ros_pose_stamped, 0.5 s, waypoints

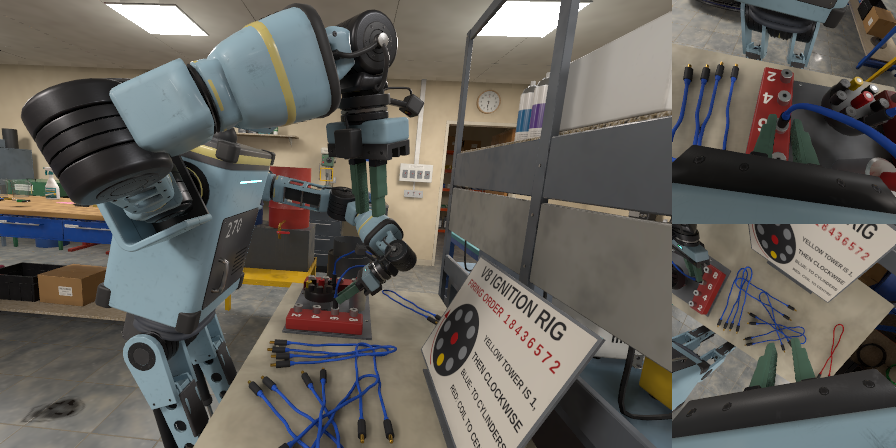R 431 -377 406, 14 19 -97, 74 -68 -3, 21. L 381 37 96, -75 4 -66, 5 100 -1, 21. Base. Camera 417 -860 455, -7 98 -16, 100 8 5
right_pose: {position: {x: 0.4313, y: -0.3773, z: 0.4060}, orientation: {x: -0.910, y: -0.398, z: -0.100, w: 0.060}}
right_gripper: {position: 0.0213}
left_pose: {position: {x: 0.3805, y: 0.0372, z: 0.0963}, orientation: {x: -0.026, y: -0.910, z: -0.007, w: 0.413}}
left_gripper: {position: 0.0213}
base: {forward: 0.0000, left: 0.0000, turn_left: 0.000}

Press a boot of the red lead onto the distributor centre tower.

right_pose: {position: {x: 0.3981, y: -0.4560, z: 0.3137}, orientation: {x: -0.953, y: -0.293, z: 0.036, w: 0.068}}
left_pose: {position: {x: 0.4107, y: 0.0370, z: 0.1784}, orientation: {x: 0.023, y: -0.917, z: 0.015, w: 0.397}}
base: {forward: 0.0001, left: 0.0000, turn_left: 0.000}
